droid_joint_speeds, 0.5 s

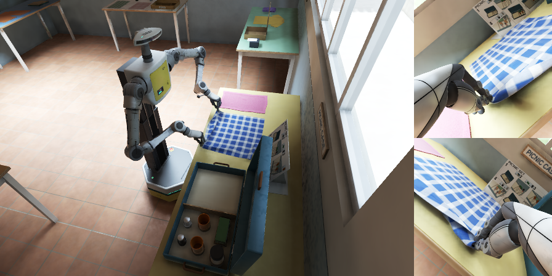R joints 7 40 -60 127 -16 -64 59, 449 -116 52, 20 7 -98, 93 30 21, 0, tips 17 43 135, 26 54 136, 6 53 136, -11 52 132. L joints 13 74 -77 129 -29 -58 105, 418 303 52, 21 -1 -98, -98 3 -21, 0, tips 20 -57 131, 29 -61 138, 5 -42 129, -11 -51 132. Torso joints 831. Base. Camera 1010 -1189 1326, -30 63 -71, 92 38 -5

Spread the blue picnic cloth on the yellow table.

[-0.07, 0.01, -0.04, 0.02, 0.02, -0.06, -0.02, 1.00, -0.014, -0.082, 0.041, 0.015, 0.068, 0.027, 0.002, 0.053, 0.013, 0.000, 0.029, 0.001, -0.06, -0.03, -0.04, 0.01, 0.03, -0.03, -0.05, 1.00, -0.015, 0.083, 0.040, 0.014, -0.064, 0.024, 0.001, -0.044, 0.013, 0.000, -0.028, 0.002, 0.000, 0.000, 0.000, 0.000]
